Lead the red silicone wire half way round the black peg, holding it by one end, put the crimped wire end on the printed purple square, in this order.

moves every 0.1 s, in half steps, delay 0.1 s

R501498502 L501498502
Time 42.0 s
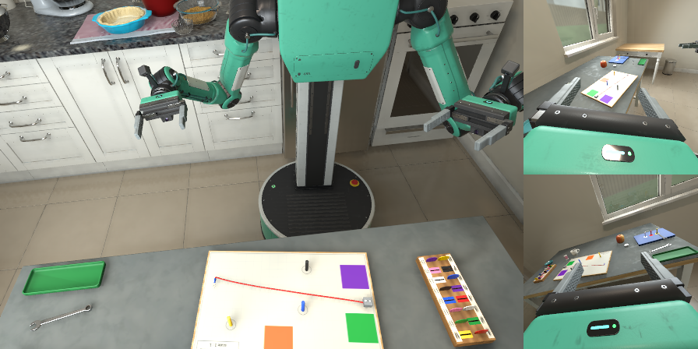C546 R425636422512508401401513489110e453686544 L591622389415510448452525584110e656683479

R507502488504502500500
R518510463513504500500
R530518437521506499500
R536522418526510499460e460514406
R538526413530512499460e465516384
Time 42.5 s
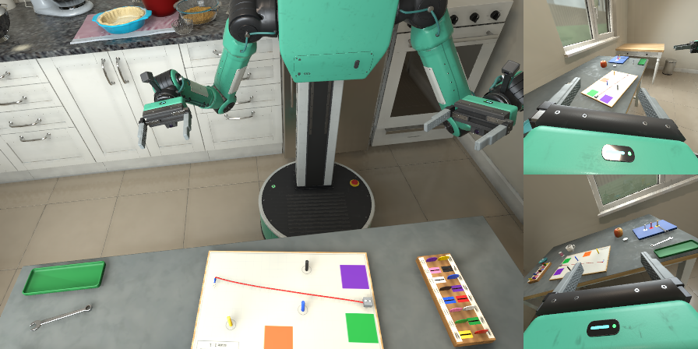C546 R430639412509519402401514494099e448687537 L591622389415510448452525584110e656683479

R540526412530512499460
R540528412530510499460
R541530414532510498476
R539532415532512498500
R539532415530512499500
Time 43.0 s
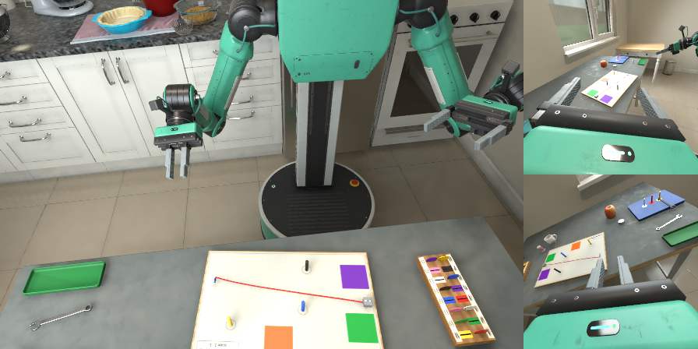C546 R441647388499546411401515508025e440689504 L591622389415510448452525584110e656683479

R542536416530510499500
R542538416532508498500e497470386
R540540417532508498500e470452399
R537544420530510499500e453438407
R535552424530510499500e459434413
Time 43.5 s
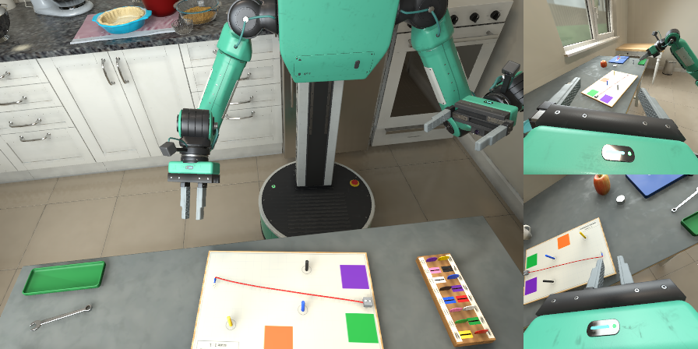C546 R452658364492570429403510522025e437682474 L592622389415510448452524584110e656683479

R534558426530510497500e471434416
R531566434530510497500e479436424
R524574444530508497500e486440434
R515568462522506496500e488452452
R506556480514504498500e488468475
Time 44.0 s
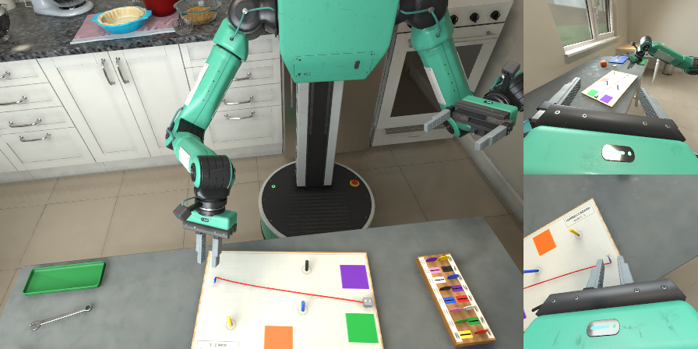C546 R459676346486587452406503533025e430665452 L591622389415510448452524584110e656683479

R501536493e492484488
R502512499e498494496
hold
hold
R501500502
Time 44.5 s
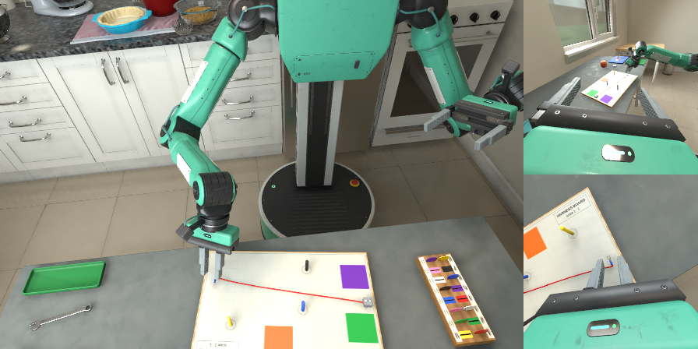C546 R459682344486589456406502535025e428660449 L591622389415510448452525584110e656683479

hold
hold
R500502500
R499506498
R499508498
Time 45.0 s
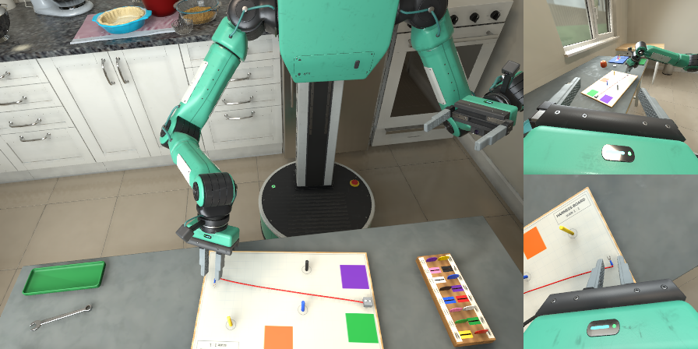C546 R459683344486589456406502534025e428660449 L591622389415510449452525584110e656683479

R501508497
R501508497
R500508500
R499506503
R499506503
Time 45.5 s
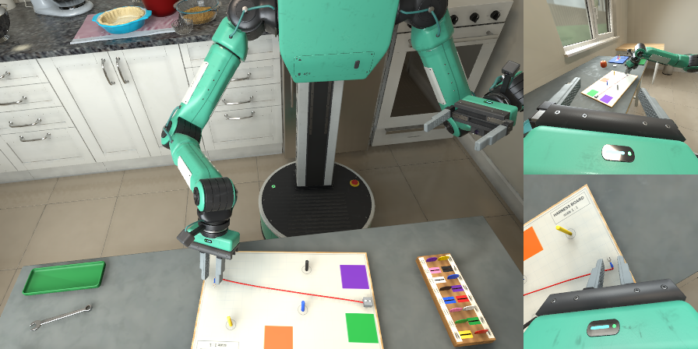C546 R459686343486589456406502534025e428661449 L591622389415510449452525584110e656683479

R501504502
R501504502
R501504502
R501506502
R501506502
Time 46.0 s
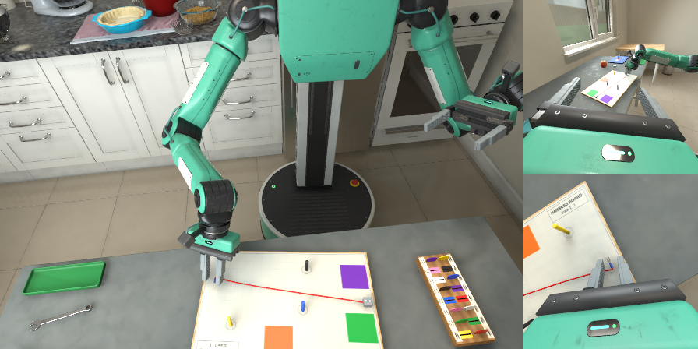C546 R459688343486589456406502534025e428661450 L591622389415510449452525584110e656683479

R501504502
R499504503
R499506503
R499506503
R501498502
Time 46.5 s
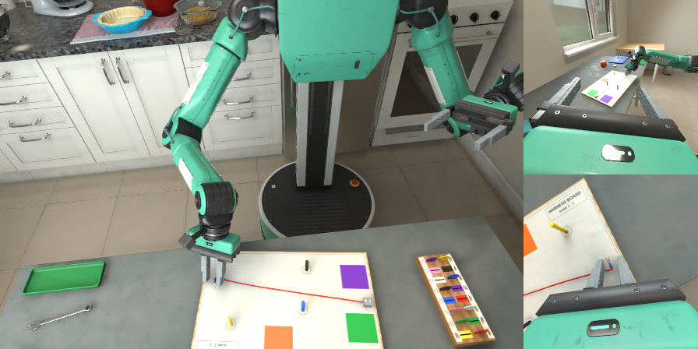C546 R459689343486588455406502534025e429662450 L591622389415510449452525584110e656683479

hold
hold
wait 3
R499498503500500500475
hold
hold
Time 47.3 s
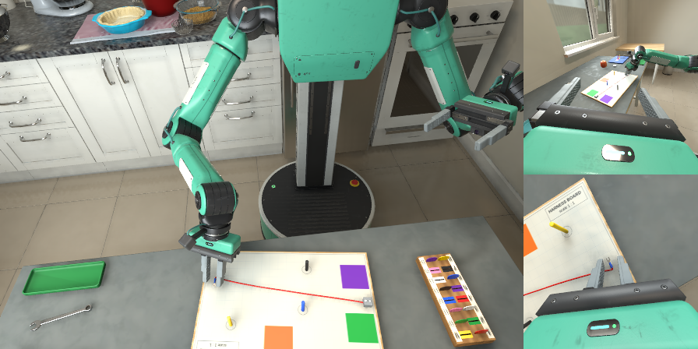C546 R459689343486589456406502534024e429662450 L591622389415510449452525584110e656683479

hold
hold
hold
R500496500
R501490502
R501482502
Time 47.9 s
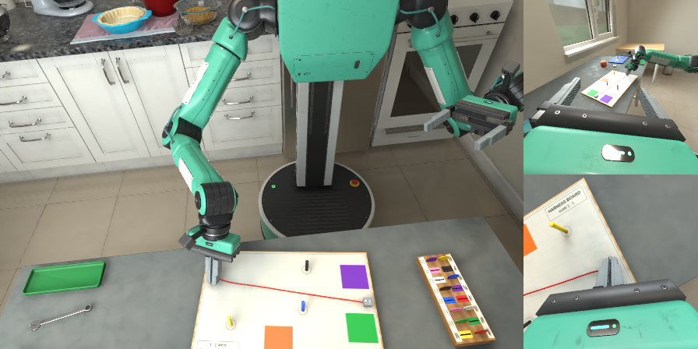C546 R459689343486589456406502534004e429662450 L591622389415510449452525584110e656683479

R504472503
R507468506
R504478505
hold
hold
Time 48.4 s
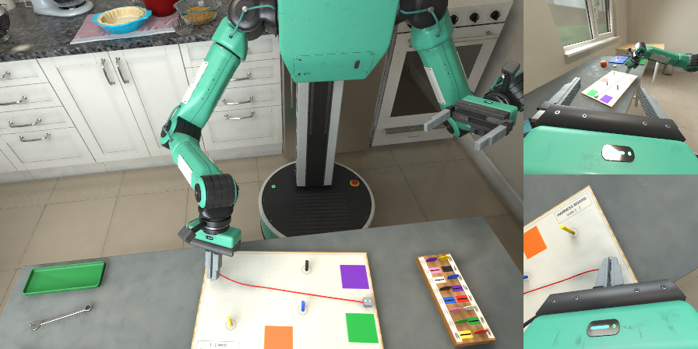C546 R460683344486589456406502534004e428660449 L591622389415510449452525584110e656683479

hold
R501498502
hold
R502496504
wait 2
R504498505
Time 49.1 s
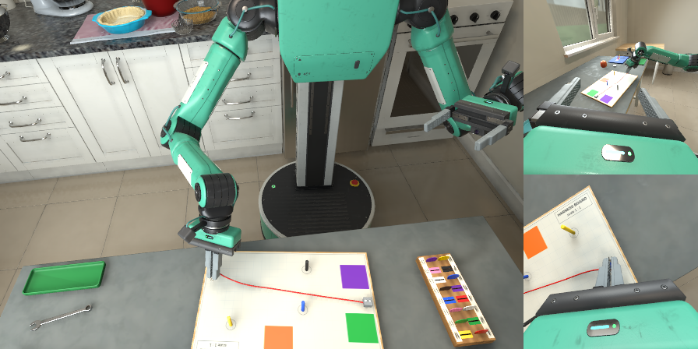C546 R460683344486589456406502534004e428660449 L591622389415510449452525584110e656683479

R519494513501506497500e502496495
R542490524500514496500e499488489
R565488533501520493500e498480481
R579488540503526492500e500472471
R585490544502530490500e505468464
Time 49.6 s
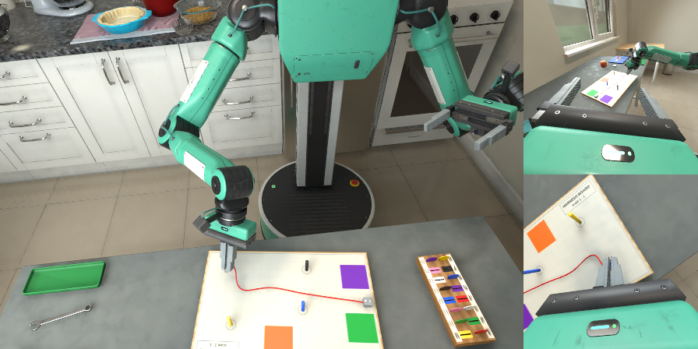C546 R470682349484589458411506545004e428658447 L591622389415510448452525584110e656683480

R590490544501534488500e514468460
R592492540501536488500e522468454
R592494536501536488500e531468450
R592496529499536489500e539468448
R592496525499536489500e547464445
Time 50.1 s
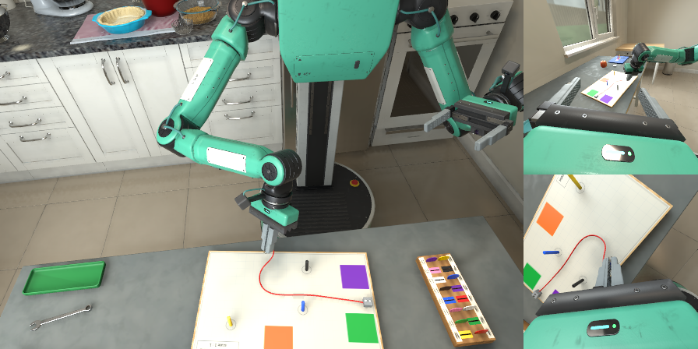C546 R494680360480591464431513571004e431650437 L591622389415510448452524584110e656683479

R595498519498536490500e557462442
R596500512498536490500e565458440
R598502500497536493500e575454440
R592502485497536493500e584456444
R588504467495534494500e594472455
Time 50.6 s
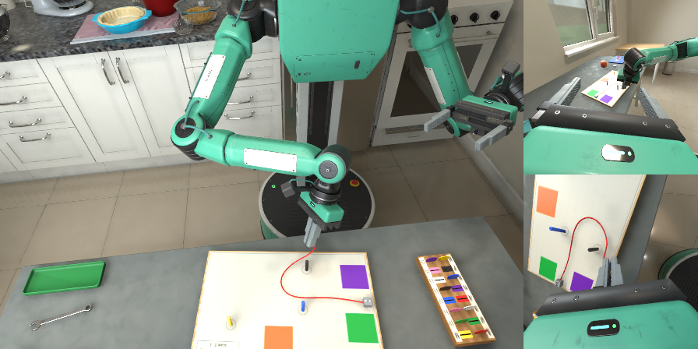C546 R520681362475591468459520589004e447639421 L592622389415510448452525584110e656683479

R582508454493530494500
R573516450493526494500
R564518449494520496500
R546518458495510498500
R533516471496502500500
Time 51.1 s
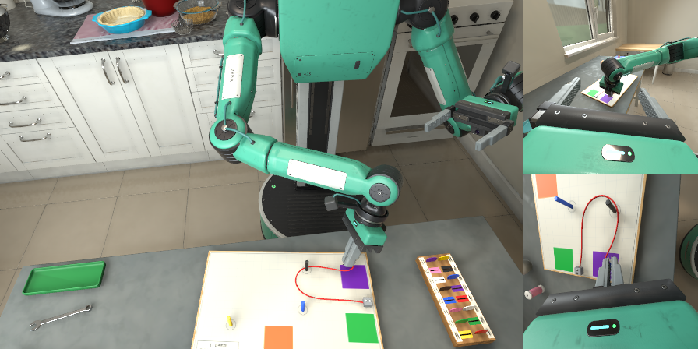C546 R540684349471591470483525595004e473636413 L592622389415510448452524584110e656683479

R514510487
hold
R496500502
R496498502500500500500
hold
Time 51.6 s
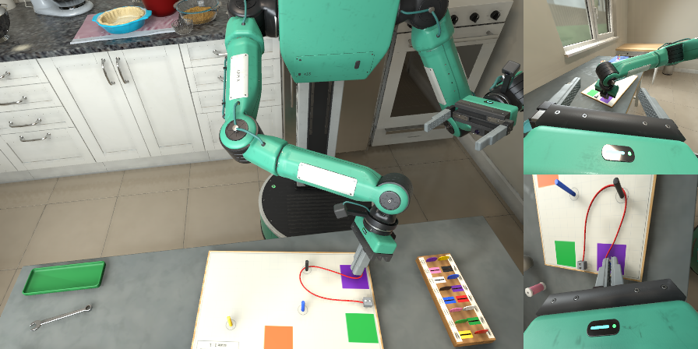C546 R543687346471590469483527595004e479636412 L592622389415510448452525584110e656683479

R499502503
R499506503500500500513
R498504505
R496496506
R499488507
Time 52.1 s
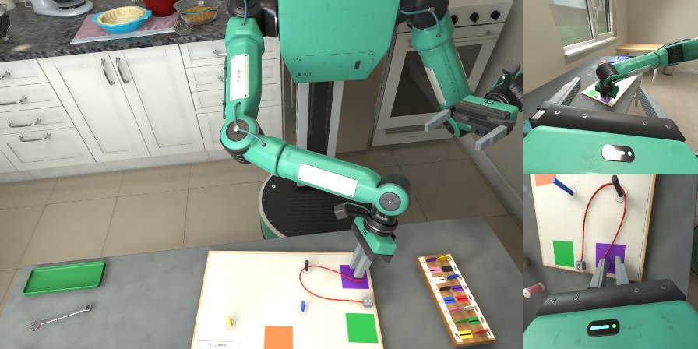C546 R543688346470590469483527595017e480636413 L592622389415510449452524584110e656683479

R502474508
R508450512
R509428514
R511416515
R509414514e501448484
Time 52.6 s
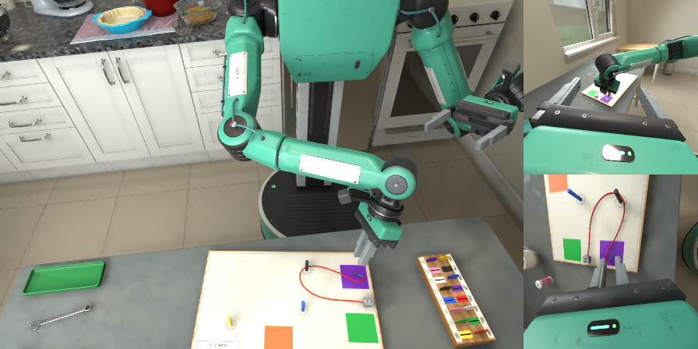C546 R545676349470590469483527595017e479632411 L592622389415510449452524584110e656683479

R507426510e501444484
R503444507e499456489
R500470504
hold
hold
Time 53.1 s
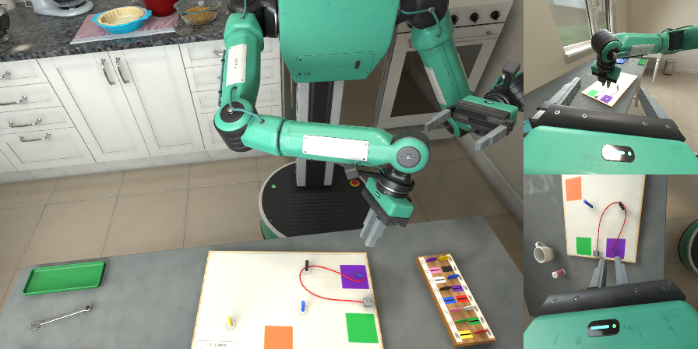C546 R546662350470590469483527595017e479621408 L592622389415510449452524584110e656683479

hold
R499498503
hold
R497498504
hold
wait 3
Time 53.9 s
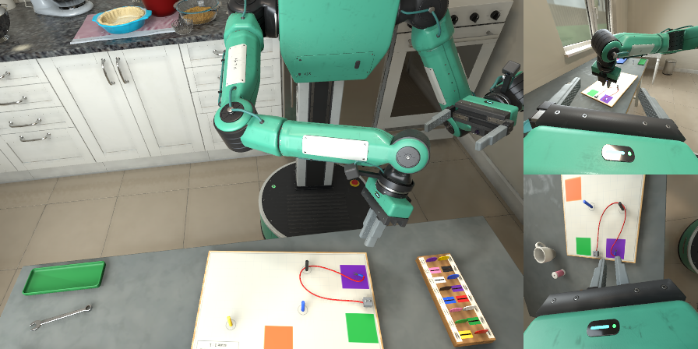C546 R546662350470590469483527595017e479621408 L592622389415510449452524584110e656683479

hold
hold
hold
hold
hold
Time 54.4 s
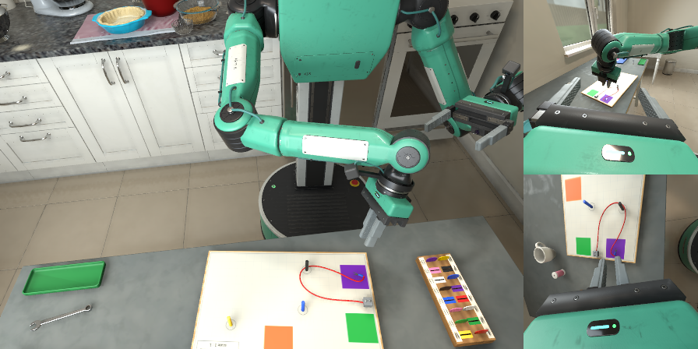C546 R546662350470590469483527595017e479621408 L592622389415510449452524584110e656683479

done
